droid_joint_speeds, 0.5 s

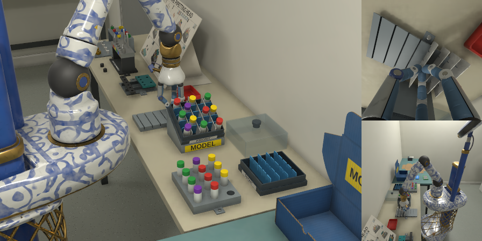R joints -17 30 -6 119 6 32 24, 449 80 49, -1 0 -100, 96 -29 0, 0, tips 0 -9 147, 6 5 147, -6 5 146. Torso joints 525. Base. Camera -450 -1193 818, 52 71 -47, 80 -60 -2

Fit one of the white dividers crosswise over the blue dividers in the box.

[-0.03, -0.24, -0.04, -0.04, -0.05, 0.28, 0.04, 0.94, 0.000, 0.013, -0.009, -0.016, -0.009, -0.013, 0.016, -0.011, -0.013, 0.000, 0.000, 0.000, 0.000]
